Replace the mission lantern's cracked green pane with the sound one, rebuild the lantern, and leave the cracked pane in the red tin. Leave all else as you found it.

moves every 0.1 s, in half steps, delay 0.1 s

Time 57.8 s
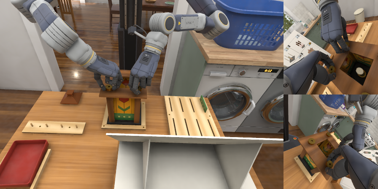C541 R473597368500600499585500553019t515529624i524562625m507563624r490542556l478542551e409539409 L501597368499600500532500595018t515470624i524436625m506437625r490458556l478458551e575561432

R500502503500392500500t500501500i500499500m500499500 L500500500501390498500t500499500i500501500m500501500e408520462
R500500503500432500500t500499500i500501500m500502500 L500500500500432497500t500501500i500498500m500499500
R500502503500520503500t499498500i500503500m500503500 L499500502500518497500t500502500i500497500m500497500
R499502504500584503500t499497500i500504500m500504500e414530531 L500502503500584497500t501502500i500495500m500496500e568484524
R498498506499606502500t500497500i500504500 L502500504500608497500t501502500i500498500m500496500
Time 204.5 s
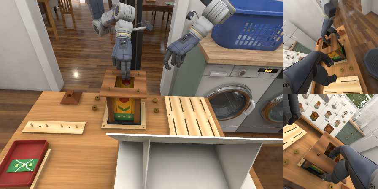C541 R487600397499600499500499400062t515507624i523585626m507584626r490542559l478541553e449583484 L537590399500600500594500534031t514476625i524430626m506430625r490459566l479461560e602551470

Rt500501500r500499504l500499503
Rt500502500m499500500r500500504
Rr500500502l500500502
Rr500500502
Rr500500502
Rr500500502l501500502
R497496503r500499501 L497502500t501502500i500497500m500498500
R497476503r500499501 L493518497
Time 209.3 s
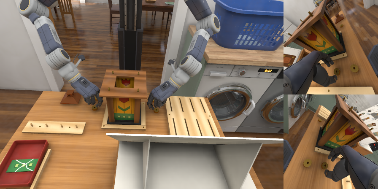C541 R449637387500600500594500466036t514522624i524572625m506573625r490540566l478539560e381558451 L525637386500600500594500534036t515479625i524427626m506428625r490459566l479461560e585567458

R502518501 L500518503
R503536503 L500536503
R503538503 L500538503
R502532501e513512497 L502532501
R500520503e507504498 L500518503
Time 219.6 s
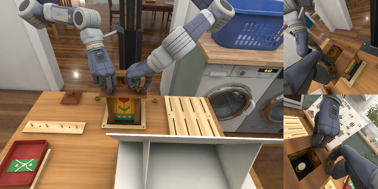C541 R473597368501600500529500404018t515530624i524563625m505563625r490542557l478541552e396558430 L501597368501600500584499446018t515469624i524436625m506436624r490459557l478459551e567540411

R499498502500608500500t501505499i499498499m500497499r500501500 L497498503502610501500t500495499i499502499m500502499r501500500l501500500
R499498502500602503500t500499500i500501500m500501500r500499501l500499501e591514460 L497498503502604501500t500501500i500499500m500499500l500501500
R500498503500564503500t500499500i501502500m500502500 L497498503500564500500t500502500i500498500m500498500r500501501l500501500
R500498503500522503500t500498500i501503500m500504500 Lt500503500i500497500m500497500
Rt501497500i500505500m500504500 Lt500503500i500496500m500496500
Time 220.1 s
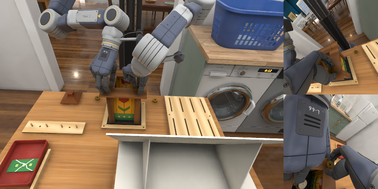C541 R473597368501600500461500408024t514527624i524565625m505565625r490541557l478540552e413563424 L501597368500600500529500404024t516472624i524434625m506433625r490459557l478459551e547533403

Ri500503500 Li500497500m500498500
R500498503500500500500i500502500m500503500r500500501l501500501 Lt500502500r500500502l501500502
Ri500501500r500499504l500500503 Lt500502500m500499500l501501505
R499500502500476500500l501499503 L500498503500476500500r500500505
R499500502500430500500m501501500r500500506e437492524 L500498503500432500500e567520518
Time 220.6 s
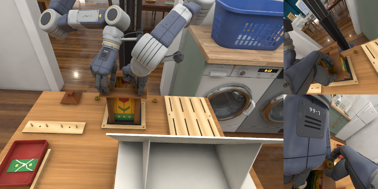C541 R473597368500600500468500405030t515524624i524569625m505570625r490540561l478540555e411563425 L501597368500600500537500407030t515476624i524431625m506431625r490460560l479460555e548534403

R499500504500400500500l500500502 L502498504500400500500l500500502
R501498506500392500500l500500502e415468526 L501498506500392500500r500500502l500500502e605540551
R502498504500396500500r500500502 L502498504500396500500r500500502
R500498503500404500500l500500502 L500498503500404503500r500500502l500500502e579532558
R499498502498410499500 L500498503499410502500r500500502
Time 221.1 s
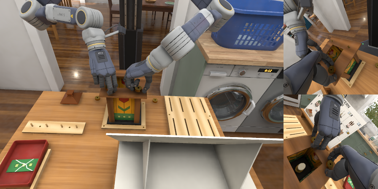C541 R473597369499600500559501419031t515524624i524569625m506570625r490540565l478540557e391554430 L501597368501600500597499476030t515476624i524431625m506430625r490460564l479461558e575543416

R497498500500414497500l500500502 L500500503499414502500
R497498500501418498500l501500501 L499498504499418502500r500500501
R500496500501416498500 L499498504500418500500e520532545
R502498501501414498500 L500500503500414500500
R502498501498414499500 L499500502500412500500
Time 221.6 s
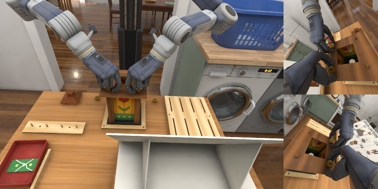C541 R473597368499600500599501487031t515524624i524569625m506570625r490540566l479540559e392545422 L501597368501600500584499554030t515476624i524431625m506430625r490460566l478461559e584551429

R502498501498412499500l500499501 L497500503500414500500
R499498502500410500500t500504500i499497501m500496500 L500498503500412500500t500496500i500503500m500503500
R499500502500404500500t500505500i499496501m500495500e583462438 L502498501500402500500t500495500i500504500m500504500
R500500503500396500500t500505500i500495500m500495500 L500500500500394497500i500504500m500504501
R502498501500392500500t500504500i500495500m500495500 L502502501500390497500t500495500i499504500m500504500
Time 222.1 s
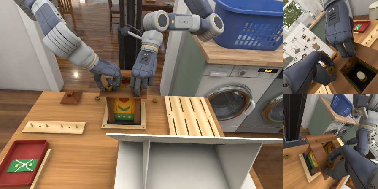C541 R473597368500600500571500571023t515528624i524566626m506566626r490540566l479539560e412537407 L501597368499600500509500600024t515473625i524434625m506434625r490460566l478461559e572562431

R500498503500406500500t500506499i500496499m500497499l500500499 L500502503500406497500t500499499i499501500m500501500e418514465
R500498503499484502500t500515495i499493497m500494497r500500497l501500497 L499500504500484497500t501493498i499501499m500501499
R499500502497566503500t500522492i498490496m499492496e432518520 L500500503500566497500t502486496i499505498m500505498r500500497l500500498e555488518
R497500503499602502500r500500497l501501497 L502500504501600498500t502479494i499508498m500509497
R499498504500608500500i498489497m499490496r500500497l501500497e398536554 L503500503501608498500t500479494i499508498m500508497r500500497l501500497e579460517
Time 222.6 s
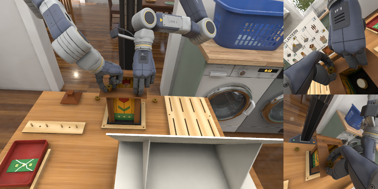C541 R473597368499600500575501566019t514530624i524563625m506565625r490540563l479539557e410538408 L500597368500600500515500599019t517470624i523437624m506435625r490460563l478460558e573563432

R500498503498602499500t503520494 L503500503500604500500i499509498m499509497r500500497
R502498501498594499500r500500497l500500498 L504500501500596500500m499510496l501499498
R500498500501590498500e440518549 L503500500500590500500r500500497l500499498
R500498500501588498500t504520493r500501497l500500498 L504500498502588501500t498481493r500500497l500500498
R500498500500586500500e471528546 L503500497502588501500l500500498
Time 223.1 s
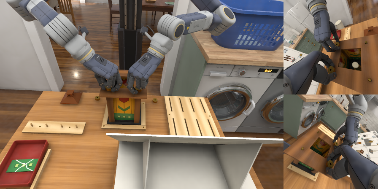C541 R473597368500600500598500481018t514530624i524563625m506564625r490540559l479539554e391545423 L501597369501600500587499549018t517469624i523438625m505436625r491460559l479460554e584549428

R500498500498584499500l500501498 L501500498500586500500r500499497l500499498
R499498502500584500500r499501498 L501498498500584500500
R500498503500586500500 L500498497502586501500
R500498500500588500500 L500498497502588501500t497482494r499499499l500499498
R500498500500594500500r500502499l500501499 L498498499499594502500
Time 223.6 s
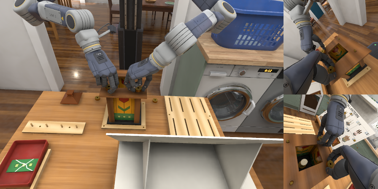C541 R473597368501600500553500415018t514530624i524563625m505564625r490541557l478540552e392555431 L501597368501600500595499470018t517469624i524437625m505436625r490459557l478459552e573544416

R500498500499602502500t503519494m500491497r500501500 L498498499500604500500e405456433
R498498499500608503500t502509498i499495499m500496499 L497498500500610500500t498491498i499504499m500504499l500500501
R497498500502610501500t500499500i500501500m500500499r500499500l500499501e595518461 L496498499502610501500t501500500i500499500m500501500r501500500
R499498502499552502500t500499500i500502500m500502500r500499500 L494498501502552501500t500501500i500498500m500498500
R499498502500462503500t500498500i500503500m500503500 L496498502500462500500t500503500i500497500m500497500e532508508
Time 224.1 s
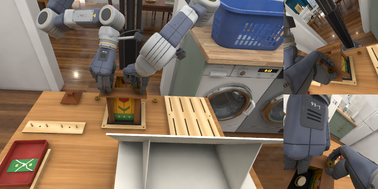C541 R474597368501600499473500404022t514527624i524564625m505565625r490542556l478540552e410563426 L501597368500600500542500409021t518471624i524435625m505434625r491458556l478458552e550534404

R497498503500408503500t500498499i500504500m500504500 L497498503500408500500t499504500i500497500m500496500
R499498504500392503500t500498499i500504500e416468525 L499498504500394500500
R499500504500396500500 L499498504500398503500i500498500m500499500
R497502503500404500500t500498500i500502500r500500503l501499502 L497498503500406503500i500498500r500501501l500501500e574532557
R497502503500410500500r500499504l501499505 L499498502500412500500t499501500r499501502l500501501
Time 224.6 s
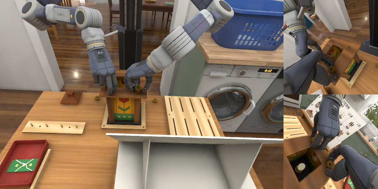C541 R473597368499600500560500420029t515525624i524569625m505569625r490541557l478540552e391554431 L501597368500600500597500478028t517474624i524432625m505431625r491458556l478458552e575544417

R497498500501414498500t500499501m501501501 L500498503500414500500r499501504
R497498500501416498500r500499505 L499498504499416502500t499501500m501500500r500501504l501502503
R500498500500416500500r500500504l500500502 L499498504499416502500t499501500i500499500r500500504l501502503e522532543
R502498501500414500500r500500504 L500498503502414501500r500500504l501501503
R502498501501412498500l500500502 L499498502500414500500t499501500m500499500l501501503e491538527
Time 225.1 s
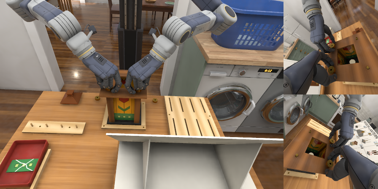C541 R473597368499600500599501489031t514524625i524569625m506570626r490540564l478539558e392545422 L501597368500600500583500556030t516476624i524431625m506431625r490460562l479461555e584552430

R502498501501412498500r500500502 L499500502500414500500r500500502l500500502
R500498503500412500500t501502500m500499500l501500502 L500500500500410500500t499500500m501500500r500500503l500500503
R500498503500404500500t501507499i499498500m500496499r500500499l501500500e586466441 L502500501500402497500t500494499i500502500m500503499r500500501
R500500503500394500500t500505500i500496500m500495500r500500501l500500501 L500500503500394497500t500496500i500503500m500504500r500500502
R500500503499392502500t500505500i500495500m500495500r500500501e617454448 L502500501500390497500t500496500i500504500m500504500e412522465
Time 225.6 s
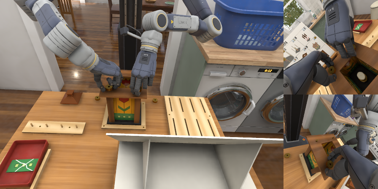C541 R473597368500600500569500572024t515528624i524568625m506567625r490540565l479539559e413538407 L501597368499600500507500600026t515473624i524432625m506433625r490460566l479461559e571564432

R500498503499402502500t500498500i500495500m500496500r500500501 L502500501500400497500t500502500i500504500m500504500
R502496501500442500500t500504499i500499500m500498499 L500500503500442497500t500502500i500504500m500504500
Rt500513497i499496499m500495498r500500497l501500498 L501502506501480498500t501497500i499500500m500501500
R497500503499498502500t501521494i499493498m499492497 Lt501489498i499502499m500503499r500500498l500500499
Rt501514496i499494498m499494497r500500497l501501497 L499500504t501483496i499505498m500505498r500500497l501500497
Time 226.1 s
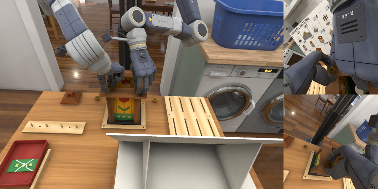C541 R473597368501600500530499595020t515529624i524564625m506564625r490540564l479539558e427533402 L501597368499600500460500592022t515473624i523435625m506436625r490460566l479461559e559565427

Rt501514496m500494497r500500497l501500497 Lt501486496
Rt502517495i499493498m500493497r500500497l501500497 Lt502486496i499508498m499507497r500500497l501499497
R499500504499528502500t502520493i499492497m500492496r500500497l500500498 L502500501500530500500t502486496m499508497r500500497e528494507
R497500503499574502500r500500497l500500498 L500500500500574500500t502485496r500500497l500500498
R499500504500600500500t502521493i499491497m500490496l500500498e396534537 L500498503500600500500t501484495r500500497l500500498e583484531
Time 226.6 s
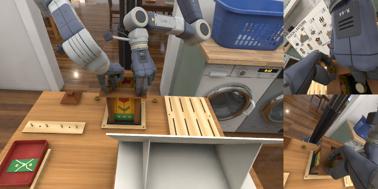C541 R473597368499600500554501584019t515530624i524564625m506563624r490540560l479539555e419535405 L501597368500600501486499599019t516471624i523437625m506438624r490460561l479460555e566565430

R499498504500608497500m500490497r500501497l500501498 L500498503500610500500t500481494i499508497m500507497l500500498
R499498504500606497500e402538557 L499500502500606500500t500480494i499509497m500508497r500499497l500499498
R500498503501598498500 L499500504499598502500l500499498
R500498503500592500500t504520494m499489496r499501499l500501499 L500498503500592503500t499480494
R500498503498590499500e446518551 L500498503500588503500r499499498l500499499
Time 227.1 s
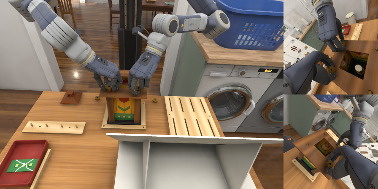C541 R473597368499600500600501504018t514530624i524563625m506564625r490541557l479541552e395544419 L501597368501600501574499567019t516470624i523436625m506437625r491459558l479459552e583554431

R499498504498588499500e461524548 L500500503499586502500
R499498504498586499500t503521493m500490496r500501499l500501499e481536543 L499500502500586500500
R500498503500584500500 L499498502500584500500
R500500503500584500500 L499498502502584501500t499481494r500498499
R500500503500586500500 L500500503502586501500
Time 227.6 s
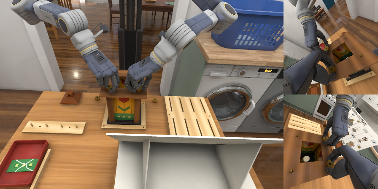C541 R473597368500600500571500430018t515530624i524564625m506563625r490542556l478542551e390552430 L501597368501600500600499493019t516470624i523436625m506437625r490458556l478458551e577546420

R500498503500590500500 L500500503499592502500
R502498501500598500500 L500500503500600500500e413458435
R502498501500606500500t502513496i498494498m500493497 L499500502500606500500t500488497i499506499m500506498
R500498500499610502500t501503500i500499500m500498500e593524467 L499500502500608500500t500497500i500501500m500501500
R500498503499582502500t500499500i500501500m500501500 L499498504500580500500t500501500i500499500m500499500
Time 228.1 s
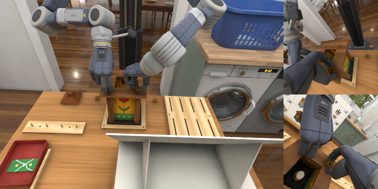C541 R473597368501600500484500401020t515529624i524564625m506563625r490542556l478542551e407564428 L501597368500600501551501414020t516471624i523436625m506437625r490457556l478458551e553536405

R500498503500500503500t500499500i501503500m500503500 L500500503498498499500t499502500i500498500m500497500
R500500503500424503500t501498499i500504500m500504499e438486519 L500500503498424499500t499503500i500497500m500496500e577526526
R499500504500396503500t500498499i500504500m500504500 L502500504498396499500t500503500i500497500m500496500
R497500503500392503500t500498499i500502500e423460515 L502498504500394500500
R497500503500398500500t500498500m500502500r500499501l500499501 L500498503500398500500i500500499m500498500r500501501l500500501
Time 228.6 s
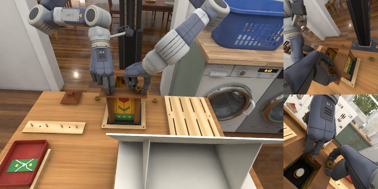C541 R473597368499600500539500408028t515525624i524568625m506568625r490542556l478542551e395559431 L501597368501600500589500454028t515475625i524432625m506432625r490457556l478458551e569542413

R497500500500406500500i500501500r500497503l500500503 L502500501500404500500i500499500r500502504e570530559
R497500500500412500500m500501500r500499506l500499504 L500500503499412502500r500501503l501502505
R497498500501414498500r500499505l501498506 L500498503499416502500m501499500r500502506l500501503
R499498502501416498500 L500498503499416502500t500501500r500500504
R502498501501416498500r500500502l500500502 L500498503500418500500i500499500r500500504l500500502
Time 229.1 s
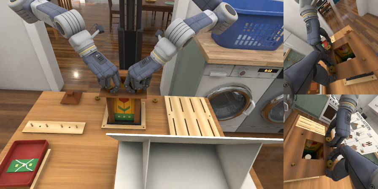C541 R473597368499600500595501468031t515524624i524569625m506570625r490540562l478540557e390547426 L501597368500600500593500537030t515476625i524431625m506430625r490459562l478460555e583549427

R502498501500416500500r500500502l500500502 L499498504500418500500r500500502l500500503
R502498501500414500500r500500502 L497500503500416500500r500500502l500500502
R499498502500412500500t500501500m500499500r500500503l501499502e561470444 L499500502500412500500t500498500i500501500m500501500r500501502l501501503e471536507
R500500503500406500500t500504500i499497500m500495500 L499500502498406499500t500494500i500504500m500505500r500501502
R499498502500398500500 L500500500498396499500
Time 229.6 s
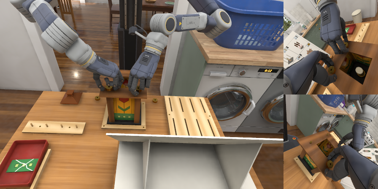C541 R473597368500600500587501550028t515525624i524569625m506568625r490540566l479539560e405541412 L501597368500600500535500594028t515474625i524431625m507432625r490460566l479461559e578558431

R500498503500394500500t500504500i499497500m500495500e612454444 L502500501501390498500t500495500i500504500m500505500e414532469
R502498501500394500500t500503500i500497500m499500500 L502500501501392498500t500500499i500504500m500504500
R499498502500458500500t500499500i500497501m500501500 L500500503500458497500t501498499i500502500m500501500
R497500503499546502500i500497501 L499500504500546497500t502489497i500502499m499503498r500500499l500500499e537492512
R496502505499596502500t500506499i500499499m500497499r500500499l500500499e401534536 L499500504500594497500t502480495i499505498m499506497r500500497l500500497
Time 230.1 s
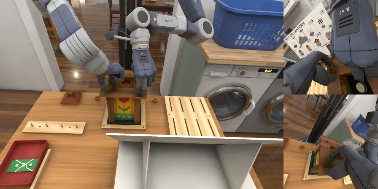C541 R473597368500600500555500583024t515527624i524565626m506566625r490540566l479539560e418536405 L501597368499600500489500599022t516473624i524436625m506436625r490460566l479461559e568562428

R497498503500608500500t501514497i499496498m500492498r500500497l500500497 L499498504501608498500t501478494i499507498m499508497l501500497
R499498502500604500500t502521494i499492497m500489496 L500498503500604500500t500479494i499508498m500509497r500500497e571450508
R502498501500596500500r500500497l501500497 L502500501500596500500m500510496r500500497l501499498
R500498503498590499500t503520493i499491497m499489495r500500497l501501497e436522554 L500500500502588501500l500500498
R500498503498586499500m499489496 L500498500502584501500t499481493r500500497l500500498
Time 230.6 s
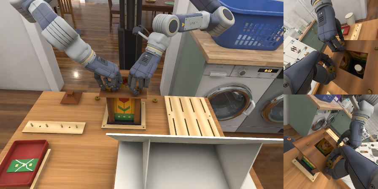C541 R473597368499600500600501504019t515530624i524564625m506564625r490540562l479539556e395545420 L501597368501600500574499567018t516470624i524437625m506436625r490460561l479460555e585549429

R500498503498584499500r500500497l500500498e465526546 L500498500500584503500r500500497l500500498
R500498503498584499500r500501497l500500498e482538545 L500498500500584503500
R500498503500586497500 L499498502500586500500r500499498l500499498
R500498503501586498500r500501498l500501498 L499498502500588500500
R502498501500586500500 L499498502502588501500
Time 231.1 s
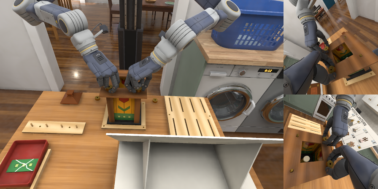C541 R473597368500600500571500430018t516531624i524564625m506564625r490541558l479540553e390554431 L501597368501600499600499493018t516470624i524436625m506436625r490460558l479460552e579544420

R502498501500590500500 L499498502502590501500t498481494r499499498l500499499
R500498500500600500500r500501499l500501499 L497498503501600498500
R500498500500606503500t501513496i499494498m500493497e580534477 L497498503501608498500t498488496i499506498m500506497r500499499e391454435
R500498500500610503500t500503500i500499500m500498500r499500500l500499500 L497498503503610500500t500497499i500501499m500502499r501500501l500501500
R499498502499598502500t500499500i500501500m500501500r500499501l500499501e584508462 L497498503503596500500t501501500i500499500m500499500l500501501
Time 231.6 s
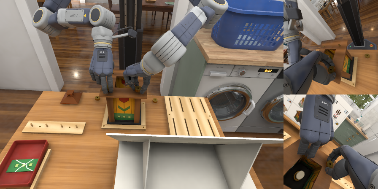C541 R473597368501600500484500401020t515529624i524563624m506564625r490541557l478541552e408564429 L501597368500600500551500414019t516470624i524436625m506436625r490459557l478459551e554535404

R497498503499554502500t500499500i500503500m500503500 L497496503501554498500t500502500i500498500m500498500r500501501
R497498503500516503500t501498499i500504500m500504499 Lt499503500i500497500m500497500
Rt501498499i500504500m500504500 Lt499503500i500497500m500496500
Ri500501500 L501498506m500498500
Lt500503500m500498500r500500503l501501502
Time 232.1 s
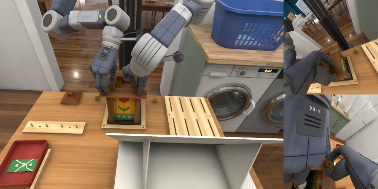C541 R473597368500600499461499408028t515525624i524568625m506569625r490541558l478540552e414564426 L501597368500600500530500405027t516474624i524431625m506431625r490460558l478460552e546532402

Ri500500501m500501500r500500502l501499502 Lt499502500r500500504l501501504
R500502503t500499501i500501501l501499504 L501500506r500501504l500501503
Ri500502501r500501504l500499503 L499500507i499499500r500501503l500500502
Rr500500504l500500502 Lm501500500r500500502l500500502
Rl500500502 Lt500501500r500500502
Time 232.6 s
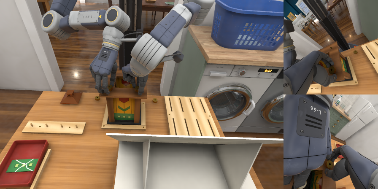C541 R473597368500600499461499408030t515524624i524569626m506570625r491541562l478539556e414564426 L501597368500600500530500405030t515476624i524430625m506430625r491460563l478461556e546533403

Lr500500502
Rr500500502l500500502 Ll500500502
R500498503500468500500 L500498503500468500500r500500502
R500498503500422500500r500500502l500500502e432494527 L500498503500422500500e579524523
R500500503500396500500l501500501 L502498504499398502500
R501498506500390500500e416468522 L502498504499392502500e607538555
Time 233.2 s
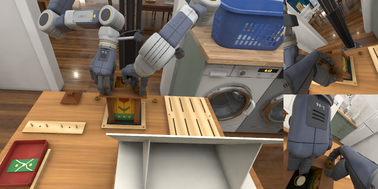C541 R473597368500600500499500400031t515524624i524569626m506570625r491540565l478539559e402563431 L501598368501600500563500423031t515476624i523430625m507431625r491460566l478461559e561537407

R501498506500396500500 L502498504499396502500
R499500502501404498500 L500498503500404500500
R497500500501410498500 L499498502502408501500e561522555
R497500500500414497500 L499498502499412502500
R499500502501416498500i499500499 L500500503499418502500e536524547
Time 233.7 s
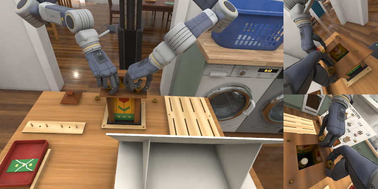C541 R473597368499600500580501440031t515524624i524570626m506570625r491540566l479539559e389550429 L501597368501600500600499506031t515476624i523430625m507431625r491460566l478461559e582545423

R500500503500416500500 L499500504499418502500e517536542
R502498501500416500500 L500498503500416500500
R500498500500416500500i500501500 L500498503500416500500
R502498501501414498500 L500500503500414500500
R500500503500410500500t499505500i501497501m500495500 L499500502500410500500t500496500i500503500m500504500
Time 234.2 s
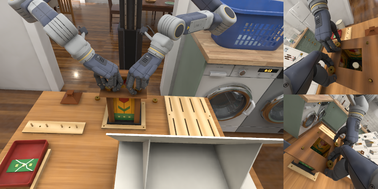C541 R473597368499600500599501516031t516524624i523570625m506570625r491540566l479539559e399544417 L501597369500600500565500576031t515476624i523430625m507431625r491460566l478461559e582554432

R500500503500402500500e586460438 L499498502500402500500
R500500503500394500500t499505500i500496500m500495500 L500500503500394497500t500496500i500503500m500504500
R500500500500392500500t499501500i500496500m500499500 L502502501500390497500t500497500i500503500m500499500e408526464
R502498501500420500500t500509498i499496499m500497499r499500499l500500499 L502500501500418497500t500497500i500503500
R500500503499502502500t500516495i499493498m500493497r499500497l500500497 L502500504500502497500t500501500i500503500
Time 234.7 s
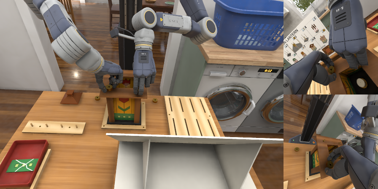C541 R473597368501600500545499589023t516527625i524565626m506565626r491540566l479539559e423534403 L500597368499600500477500597024t515472624i523434625m507433625r491460566l478461559e563564427

R499500504499576502500t501522493i499491497m500491496e422526527 L501500506501576498500t500498500i500499500m500501500e562486525
R498500506499604502500t501520493r500500497 L501500506501604498500t500490497i500502499m499505498r500499498l501500499
R499500504500606500500t502520493i498490497m500490496r500500497l501501498e404540556 L502500504501608498500t501482495i499507498m499509497r500500497l501500497e577458516
R500498503500598500500t504520493l501501498 L503500503500600500500t501480494i499509498m499510497
R500498503500590500500m499489496r500500497l501501498 L502500501500592500500r500500497l501500497
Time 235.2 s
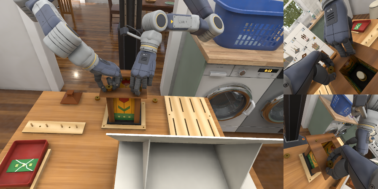C541 R473597368500600500593500537019t513530624i524563625m507564625r490540561l479540555e400543416 L501597369501600501547499588019t516469624i523436625m506434624r491460564l479461557e581556432

R500498503498586499500r500501497l500500498e443522552 L502498501502588501500i499509497r500500497
R500498503498584499500 L502498501500584503500l500500498
R500498503498584499500t504521493m500490496r500501497l500500498e475532547 L500500500499584502500t500482494r499500497l500500498
R500498503500586500500 L500498500500586500500
R500498503500588500500e503538531 L500498500502588501500r500499497l500499498
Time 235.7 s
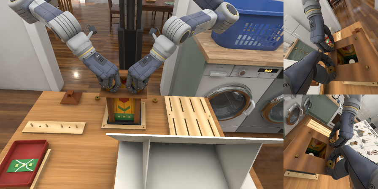C541 R473597368500600500590500457019t514530624i523564625m506564625r490541557l478540552e390551429 L501597369501600500597499526018t516469624i524437624m505435625r490460560l479461554e582546424

R500500503500588500500r500501499l500501499 L499498502502590501500
R500498503500590500500 L499498502502592501500
R499498502500598500500 L497498500502598501500r499499499l500499499
R499498502500606500500t504517495i499492498m500491497r500501499e574538485 L496498502500606500500t500484495i499507498m501507497e401456435
R499498502500608503500t501507498i500497499m500496499r500501500 L497498503500610500500t500493498i499503499m500503499r500500499
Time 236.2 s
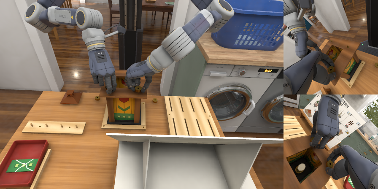C541 R473597368501600500523500403019t515530624i523564625m506564625r490542556l478541551e401564432 L501597368501600500581500441018t516469624i524437624m505435625r490459557l479459552e563538408

R499498502500604503500t499500500i500501500m500501500r500499500e589510459 L496498505502604501500t500501500i500499500m500499500r501501500l500501501
R499498502500536503500t500499500i500502500m500502500r500499500 L496498505502534501500t500502500i500498500m499498500
R499498502500448503500t500498500i499503500m500503500 L496498505500448500500t499502500i500497500m500496500r500500501e549514516
R499500504500402503500t501497500i500504500m500504500e422482527 L501498506498402499500t499502500i500497500m500497500
R498500506500392503500t499498499 L501498506500392500500
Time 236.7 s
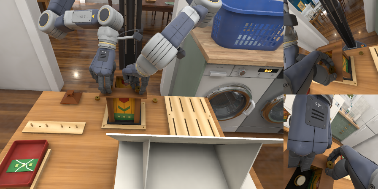C541 R473597368500600500500500400025t515526624i523566625m506567625r490542556l478541551e402564431 L501597368500600499565499424025t516473624i524434625m505432625r491460558l478460553e562538408

R499500504500396500500r500500501l500499501e429454505 L500498503502396501500i500499500
R499502502500402500500t500499500i500501500r500498503l500499504 L500498500502404501500
R497502500500408500500i500501500r500499506l500499503 L499498502500408500500i500501500e561522555
R497500500501412498500m500501500r500499504l501499505 L500498503499412502500t499501500i500499500m500499500r500500502l501500502
R497498500501412498500l501499504 L499498504499414502500t499502500r500502503l501502503e532530549
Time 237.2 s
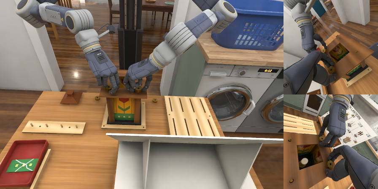C541 R473597368499600500581500441030t515524624i524569625m506569625r490540560l478540554e389550428 L501597368501600500600499508027t516474624i524433625m505431625r490460558l478460553e582546424

R499498502500412500500r500500502l501499504 L499498504500414500500i500498501m501499501r500500505l501501505
R500498503500412500500l500500502 L500498503500414500500e502534532
R502498501501412498500r500500502 L500500503500414500500r500500503l500500503
R502498501501414498500r500500502l500500501 L499500502500412500500r500500502
R499500502500408500500t500503500m500499500r500500503 L500500500500406500500t500497500i500502500m500502500r499500502l500500501
